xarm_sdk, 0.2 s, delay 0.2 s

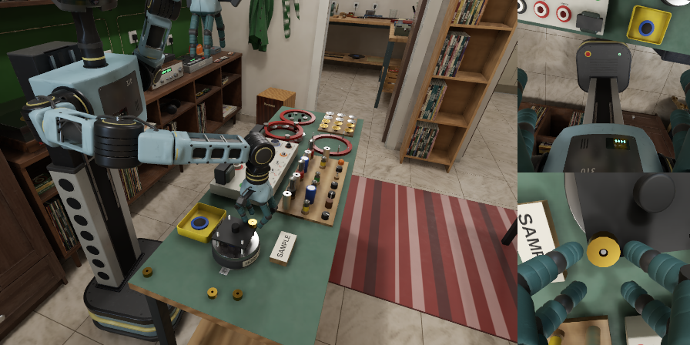R 589 -190 103, 0 0 -100, -96 28 0, 29, tips 19 -23 131, 19 23 131, -19 22 130, -19 -23 131. L 412 0 510, 0 0 -100, 0 -100 0, 112, tips 19 66 131, 19 -66 131, -19 -66 131, -19 66 131. Base. Camera 702 -811 680, -14 82 -56, 98 19 3
right.set_servo_cartesian([589.0, -190.0, 103.0, -180.0, -0.2, -106.4])
right.set_gripper_position(224)
right.move_thumb(18.6, -23.0, 130.6)
right.move_index(18.6, 22.7, 131.2)
right.move_middle(-18.6, 22.2, 130.5)
right.move_ring(-18.6, -22.6, 131.2)
left.set_servo_cartesian([411.9, 0.2, 510.0, -179.9, 0.0, 0.0])
left.set_gripper_position(850)
left.move_thumb(18.6, 66.1, 131.0)
left.move_index(18.6, -66.1, 131.0)
left.move_middle(-18.6, -66.1, 131.0)
left.move_ring(-18.6, 66.1, 131.0)
base.move(0.0, 0.0, 0.0)

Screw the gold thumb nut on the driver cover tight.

right.set_servo_cartesian([569.8, -195.2, 103.1, -180.0, -0.1, -42.3])
right.set_gripper_position(153)
right.move_thumb(18.6, -19.0, 131.6)
right.move_index(18.6, 17.7, 131.2)
right.move_middle(-18.6, 18.2, 131.5)
right.move_ring(-18.6, -17.6, 131.2)
left.set_servo_cartesian([412.0, 0.0, 509.9, -179.8, 0.0, 0.0])
